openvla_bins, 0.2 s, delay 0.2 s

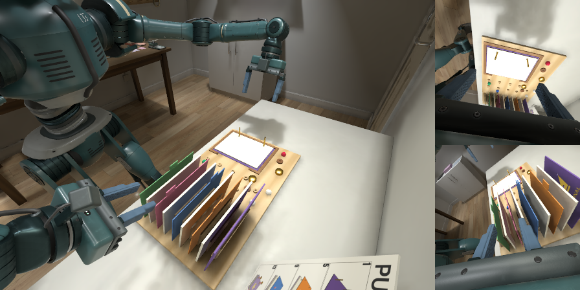R -146 100 388, 47 -9 88, 70 64 -31, 40. L 151 -185 743, -21 91 36, 79 37 -48, 110. Base. Camera 522, -2 -77 -63

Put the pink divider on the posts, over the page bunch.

126 133 128 126 126 126 94 128 128 128 128 128 128 255 128 128 128
